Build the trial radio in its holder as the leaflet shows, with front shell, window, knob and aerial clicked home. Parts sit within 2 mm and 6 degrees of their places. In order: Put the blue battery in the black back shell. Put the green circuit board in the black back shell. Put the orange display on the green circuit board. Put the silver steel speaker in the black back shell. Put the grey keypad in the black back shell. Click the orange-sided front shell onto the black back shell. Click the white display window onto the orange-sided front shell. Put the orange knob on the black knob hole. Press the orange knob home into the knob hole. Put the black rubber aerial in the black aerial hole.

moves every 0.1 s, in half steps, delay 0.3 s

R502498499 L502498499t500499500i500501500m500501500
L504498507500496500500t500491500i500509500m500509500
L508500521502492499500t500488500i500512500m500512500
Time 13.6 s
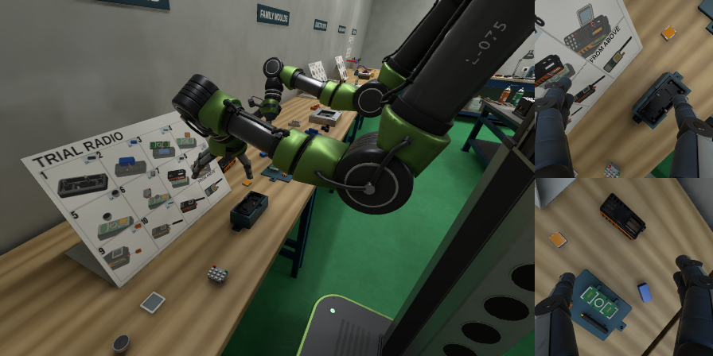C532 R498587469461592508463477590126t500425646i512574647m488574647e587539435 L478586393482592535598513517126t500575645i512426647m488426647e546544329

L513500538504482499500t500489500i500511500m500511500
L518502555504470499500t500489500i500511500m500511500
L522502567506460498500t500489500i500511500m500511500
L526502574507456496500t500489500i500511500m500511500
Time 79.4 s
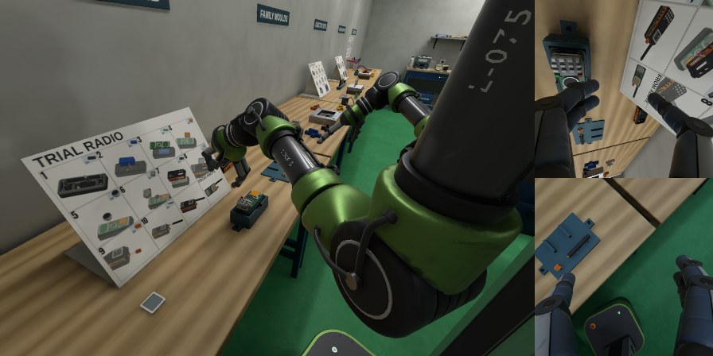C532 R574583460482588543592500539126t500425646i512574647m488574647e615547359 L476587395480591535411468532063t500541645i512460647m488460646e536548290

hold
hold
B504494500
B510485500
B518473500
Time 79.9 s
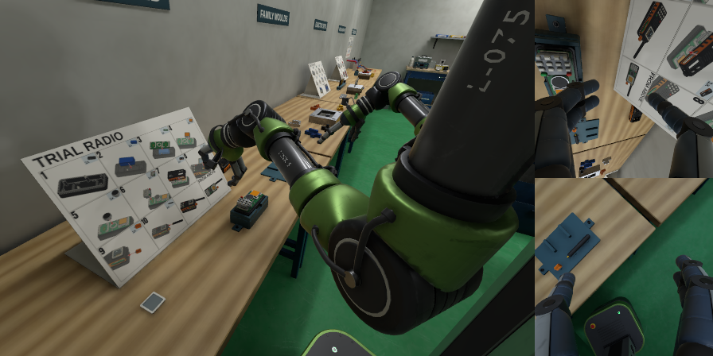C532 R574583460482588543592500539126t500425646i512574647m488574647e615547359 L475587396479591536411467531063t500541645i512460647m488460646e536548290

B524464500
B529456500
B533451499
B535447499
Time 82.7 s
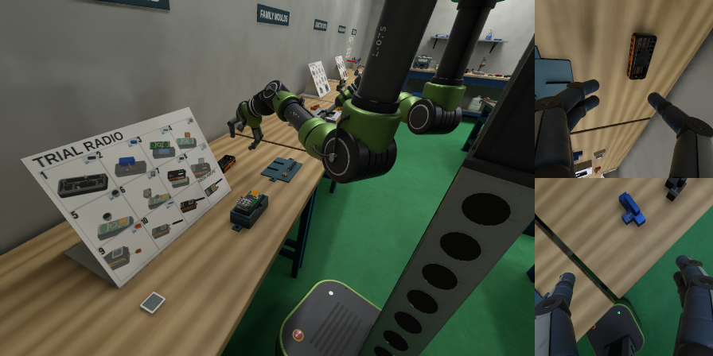C532 R586583521482588543592500539126t500425646i512574647m488574647e626547420 L485588457480592535411468532063t500541645i512460647m488460646e546548353

L439560527465496479500
L441556526463496479500
L447548522463496479500
L458538515472496482500
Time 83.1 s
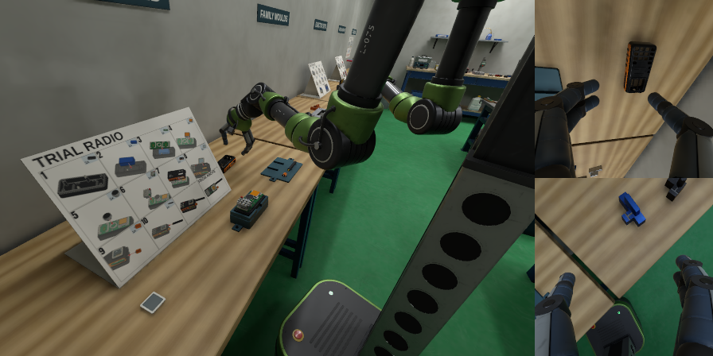C532 R586583521482588543592500539126t500425646i512574647m488574647e626547420 L477598461488597520408482534063t500541645i512460647m488460646e539546367

L470526509481498489500
L483516504
L494506502496500498500
hold
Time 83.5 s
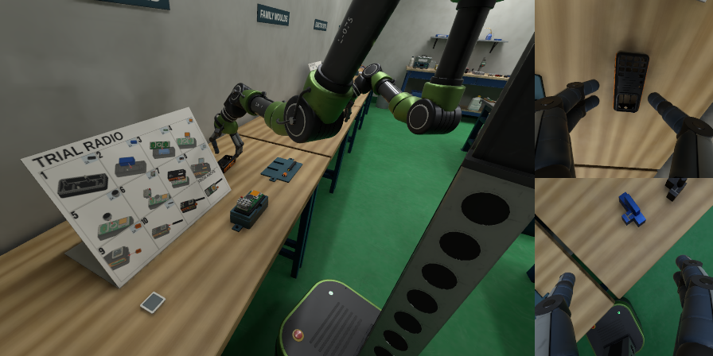C532 R586583521482588543592500539126t500425646i512574647m488574647e626547420 L468606464500600501406499534063t500541645i512460647m488460646e529539383

hold
hold
L501504502
L502510506
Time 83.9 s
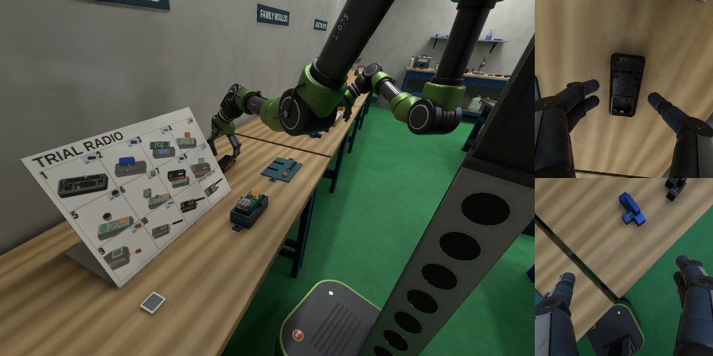C532 R586583521482588543592500539126t500425646i512574647m488574647e626547420 L468607464500600500406500534063t500541645i512460647m488460646e527538385

L501522509501502502500
L500530507
L499534503
L502532499
L502528499
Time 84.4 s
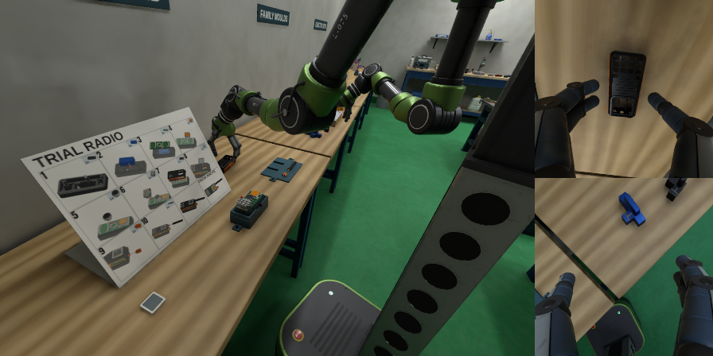C532 R586583521482588543592500539126t500425646i512574647m488574647e626547420 L468609466500600500406500534063t500541645i512460647m488460646e527537386

L502520499
L501510497
L501504497
hold
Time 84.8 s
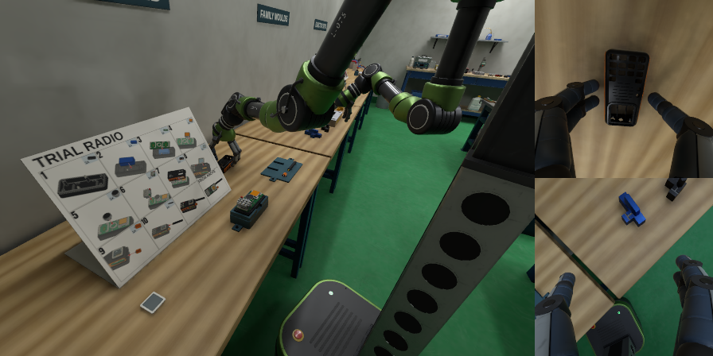C532 R586583521482588543592500539126t500425646i512574647m488574647e626547420 L468615466500600500406500534063t500541645i512460647m488460646e526537388

Lt500496500i500504500m500504500
Lt500495500i500505500m500505500
Lt500495500i500505500m500505500
Lt500495500i500505500m500505500
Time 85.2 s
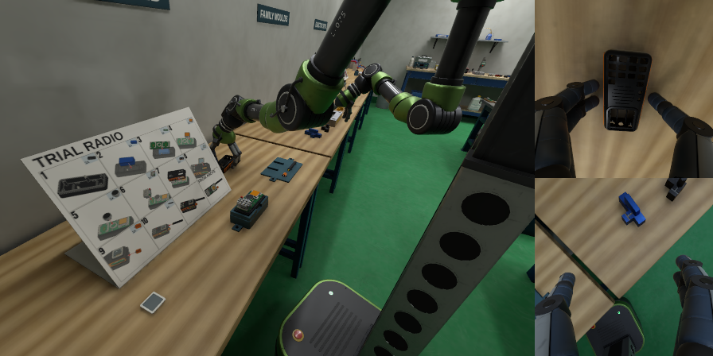C532 R586583521482588543592500539126t500425646i512574647m488574647e626547420 L468616466500600500406500534062t500540645i512461647m488461646e526537388

Lt500495500i500505500m500505500
Lt500495500i500505500m500505500
Lt500498500i500505500m500505500
Lt500493499i500506499
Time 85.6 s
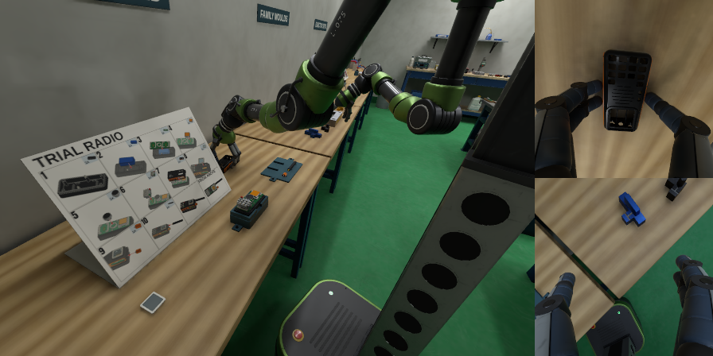C532 R586583521482588543592500539126t500425646i512574647m488574647e626547420 L468616466500600500406500534050t500534646i512467647m488467646e526537388

Lt500478493i500516496m500516496
Lt500465485i500526491m500526492
Lt500463483i500530489m500529490
Lt500464484i500532489m500531490
hold
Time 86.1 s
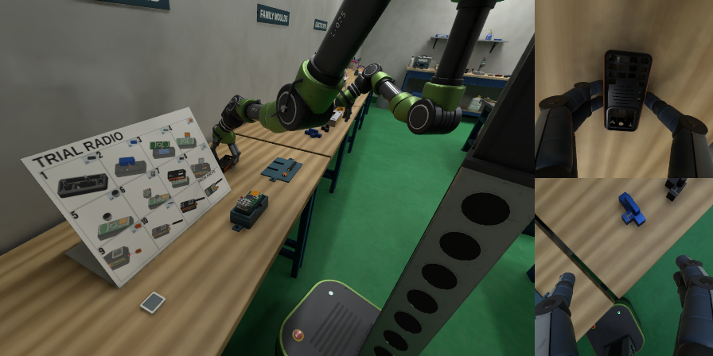C532 R586583521482588543592500539126t500425646i512574647m488574647e626547420 L468616466500600500406500534046t500531645i512469647m488469647e526537388

Lm500532489
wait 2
L501482497
L501464497503500501500
L505438492509500506500
L508420483518502513500
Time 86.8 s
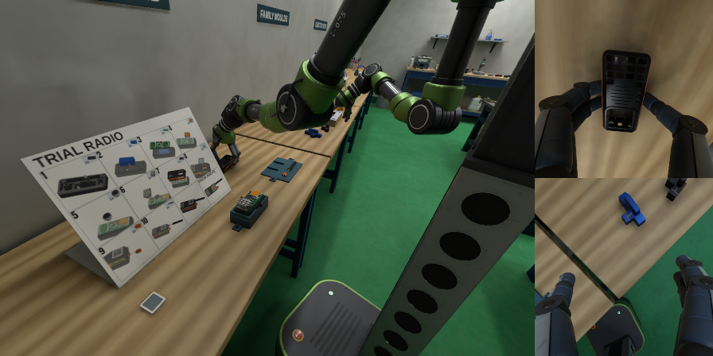C532 R586583521482588543592500539126t500425646i512574647m488574647e626547420 L468615466500600500406499534044t500530644i512468647m488468646e526537387

L516412473529502519500
L522414460537502524500
L531422445539502527500
L540428429536502527500
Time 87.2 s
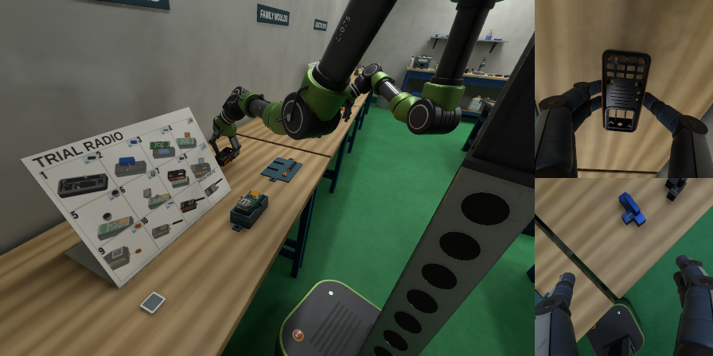C532 R586583521482588543592500539126t500425646i512574647m488574647e626547420 L469604465494599509407491534044t500530644i512468647m488468646e531541378

L552438410527504520500
L560448393517504515500
L565462382507504507500
L569476378500504504500
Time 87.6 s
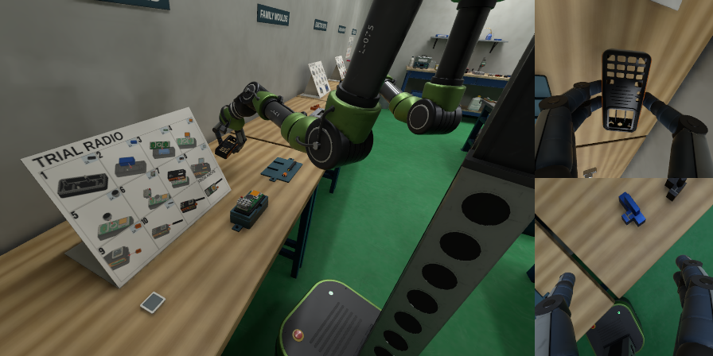C532 R586583521482588543592500539126t500425646i512574647m488574647e626547420 L476590452478593531411469532044t500530644i512468647m488468646e544547357

L569488375497506502500
L569496375
L568500373497504502500
L567500374494504502500
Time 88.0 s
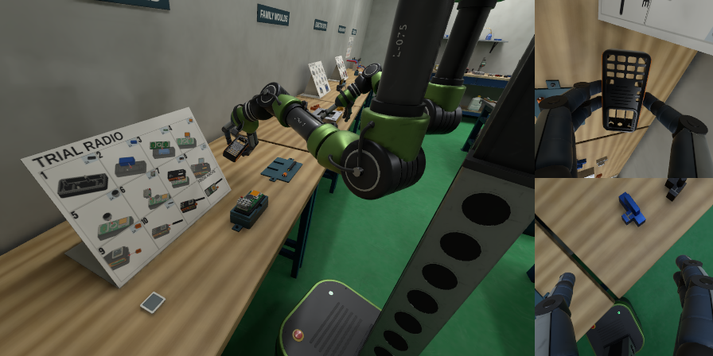C532 R586583521482588543592500539126t500425646i512574647m488574647e626547420 L486586434476592532412465533044t500530644i512468647m488468646e556546334

L557498378485504495500
L545498385474504486500
L521500396464502478500
L499506410462502474500
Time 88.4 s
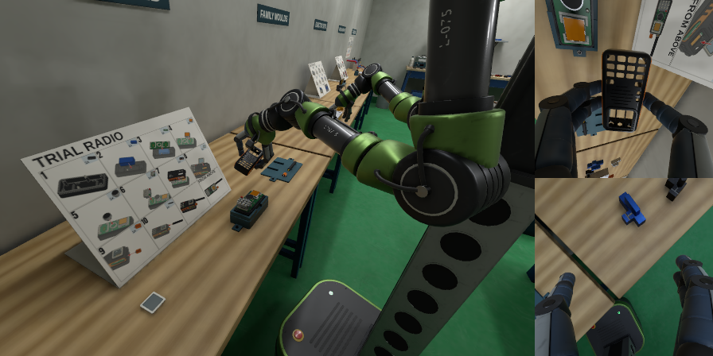C532 R586583521482588543592500539126t500425646i512574647m488574647e626547420 L497586413477593529413467537044t500530644i512468647m488468646e567539314

L481524429464502473500
L472546449469504474500t500465486
L475556468478502481500
L485552484487502487500
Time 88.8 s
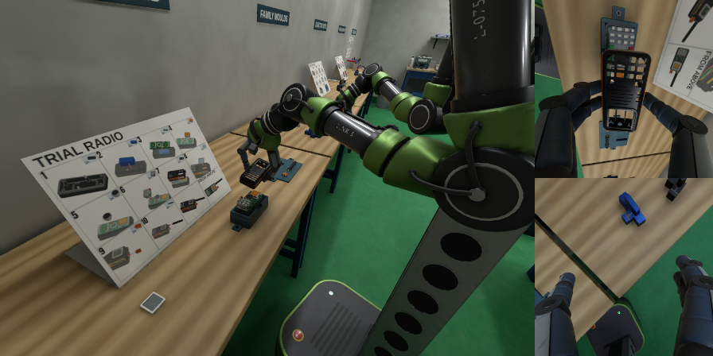C532 R586583521482588543592500539126t500425646i512574647m488574647e626547420 L499588395492599508410490543044t500530644i512468647m488468646e575538316

L495532492
L500514496
hold
L502500499
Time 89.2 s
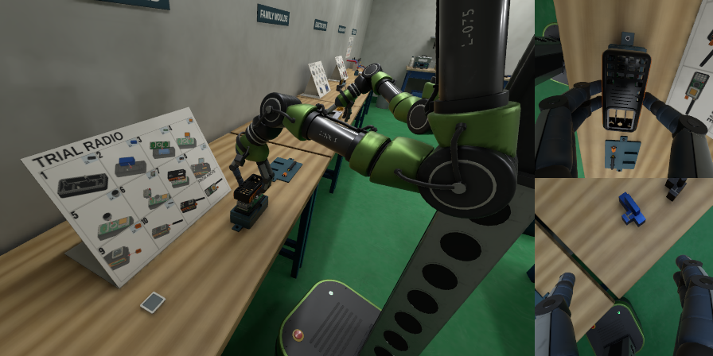C532 R586583521482588543592500539126t500425646i512574647m488574647e626547420 L496596392500600500410500545044t500530644i512468647m488468646e574540324

hold
hold
hold
L500504504502500499500
L499512510502500496500
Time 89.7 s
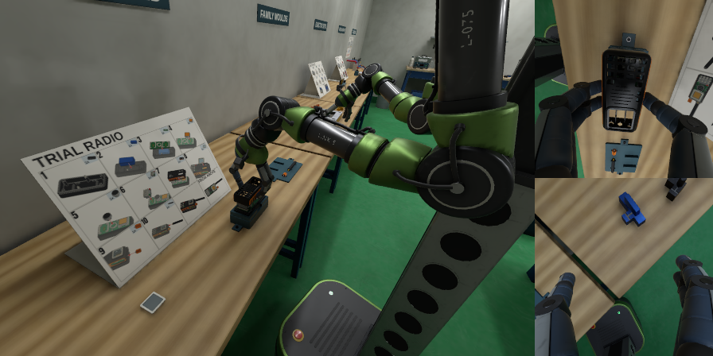C532 R586583521482588543592500539126t500425646i512574647m488574647e626547420 L497596392500600500410500545044t500530644i512468647m488468646e574540324

L498520511501500494500
L498526508501500494500
L499530503
L502530499
L502528499
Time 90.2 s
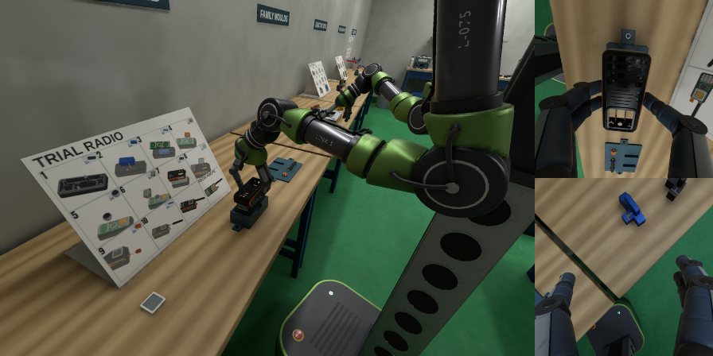C532 R586583521482588543592500539126t500425646i512574647m488574647e626547420 L496599394503600501411502545044t500530644i512468647m488468646e573541325

L502522499
L502514499
hold
L501506497
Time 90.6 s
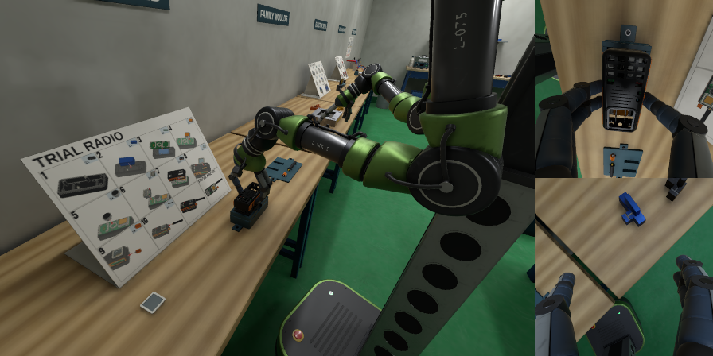C532 R586583521482588543592500539126t500425646i512574647m488574647e626547420 L496604394503600501411503545044t500530644i512468647m488468647e572542326

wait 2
L501500497
L501496497
L499494498505500497500
L499490498508500497500
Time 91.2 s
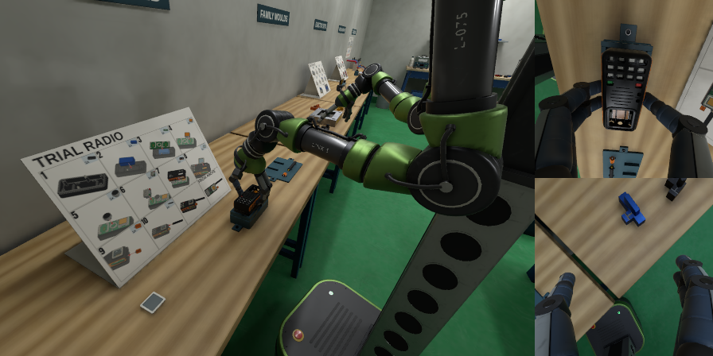C532 R586583521482588543592500539126t500425646i512574647m488574647e626547420 L496604394503600501411502545044t500530644i512468647m488468646e572542326

L499488498508500497500
L502488499
L502492499
L502498499
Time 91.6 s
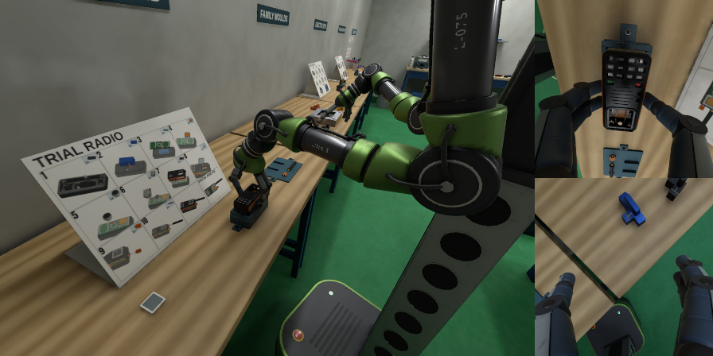C532 R586583521482588543592500539126t500425646i512574647m488574647e626547420 L496603394504600503411503545044t500530644i512468647m488468646e573541326

hold
hold
hold
L502502499496500500500
L502504499491498504500
